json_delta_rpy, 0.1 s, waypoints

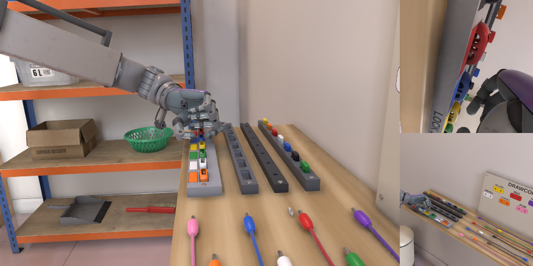R 609 318 36, 21 -90 -38, 97 23 0, 5, tips 18 31 104, 18 66 105, 6 36 87, -9 31 78, -18 32 70. Base. Camera 740 -242 212, -22 94 -28, 98 21 -5

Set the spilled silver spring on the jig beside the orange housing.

{"arm": {"position": {"x": 18.1, "y": -22.7, "z": 12.1}, "rotation": {"roll": 7.1, "pitch": 1.2, "yaw": 0.1}, "grip": 0.04, "thumb": {"thumb_x": -0.2, "thumb_y": 0.2, "thumb_z": -0.8}, "index": {"index_x": -0.2, "index_y": 0.4, "index_z": 0.1}, "middle": {"middle_x": -0.1, "middle_y": -0.3, "middle_z": -0.4}, "ring": {"ring_x": 0.0, "ring_y": -0.1, "ring_z": -0.2}, "little": {"little_x": 0.2, "little_y": 0.2, "little_z": 0.4}}, "base": {"forward": -0.8, "left": -0.1, "turn_left": 0.0}}
